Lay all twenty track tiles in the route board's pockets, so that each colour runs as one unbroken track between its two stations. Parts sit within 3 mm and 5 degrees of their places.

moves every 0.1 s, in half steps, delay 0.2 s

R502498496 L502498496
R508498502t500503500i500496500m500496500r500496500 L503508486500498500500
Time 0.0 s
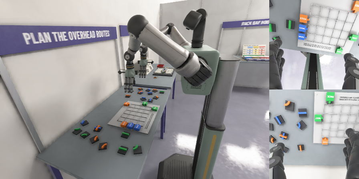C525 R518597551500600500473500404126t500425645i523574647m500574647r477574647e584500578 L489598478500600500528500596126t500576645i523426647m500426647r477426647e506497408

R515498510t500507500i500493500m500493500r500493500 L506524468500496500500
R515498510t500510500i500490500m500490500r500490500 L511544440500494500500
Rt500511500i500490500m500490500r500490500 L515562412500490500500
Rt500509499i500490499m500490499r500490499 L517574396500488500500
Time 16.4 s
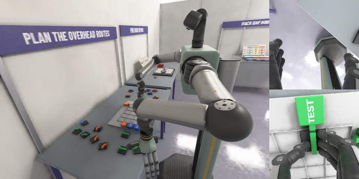C525 R511675529504600498593495462022t500480644i523520647m500519647r477519647e553569577 L507648358501600495478505597126t500576645i523426647m500426647r477426647e555555313

R502478503
R503466510500504500500t500500501
R512466528500512500500t500505500
R521472555500524500500
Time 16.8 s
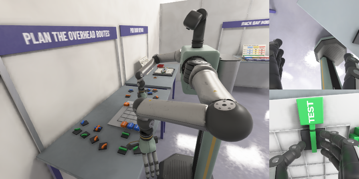C525 R511671529504600498592495461032t500471645i523521647m500521647r477521647e554567579 L507648358501600495478505597126t500576645i523426647m500426647r477426647e555555313

R532482588500536500500
R539490607500542500500e578480549
R539496612500544500500
R538498610500546500500t500501500
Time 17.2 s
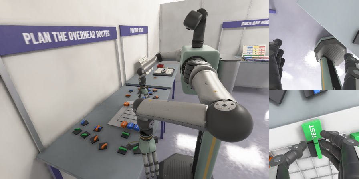C525 R517666546504600497580495440027t500476645i523521647m500521647r477521647e568563588 L507648358501600495478505597126t500576645i523426647m500426647r477426647e556555313

R538500610500546500500
R539500612500546500500
R539498612500546500500
R539498612500546500500
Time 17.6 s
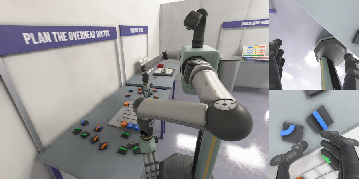C525 R525666571503600496555495417026t500477645i523521647m500521647r477521647e585562595 L507648358501600495478505597126t500576645i523426647m500426647r477426647e556555313

R539502612500546500500
R539504612501544502500
R538508610501544502500e531492505
R535512598500540500500
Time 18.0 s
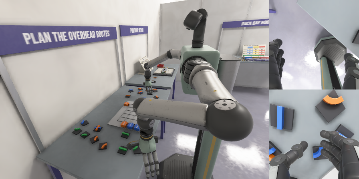C525 R533667595501600495524495403026t500477645i523521647m500521647r477521647e597560597 L508648358501600495478505597126t500576645i523426647m500426647r477426647e555555313

R523512570500530500500
R516512542502518499500
hold
R503500501
